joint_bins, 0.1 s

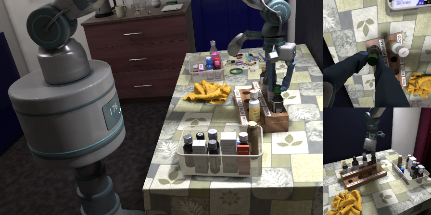R joints -8 59 74 0 47 -57, 696 99 149, 0 1 -100, -91 42 0, 23. Torso joints 266. Base. Camera 582 -922 625, -23 86 -45, 97 18 -15

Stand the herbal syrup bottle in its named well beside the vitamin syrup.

128 128 128 128 128 128 117 128 128 128 128
